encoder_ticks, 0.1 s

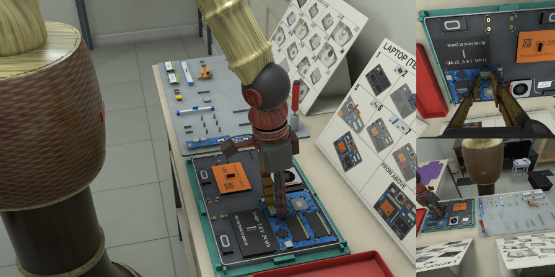R joints 33 33 52 64 13 26 -48, 569 -314 895, 12 4 -99, -6 100 3, 28. Torso joints 411. Camera 384 -1005 1539, 6 82 -56, 99 -10 -5
2423,2425,2639,2780,2200,2347,1500,28,411

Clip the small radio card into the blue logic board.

2422,2423,2641,2781,2199,2340,1501,43,411
